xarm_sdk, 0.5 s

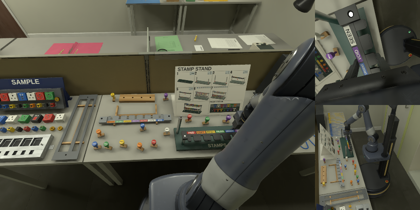R 329 -249 101, 0 -1 -100, -100 2 0, 51. Head -3 50. Camera 18 149 717, 64 -3 -77, -5 -100 0
arm.set_servo_cartesian([329.5, -249.4, 100.5, 179.9, -0.4, -91.1])
arm.set_gripper_position(397)
head.move(-2.9, 49.9)

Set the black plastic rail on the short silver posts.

arm.set_servo_cartesian([328.6, -250.1, 95.7, 180.0, -0.2, -91.1])
arm.set_gripper_position(497)
head.move(-3.1, 50.0)
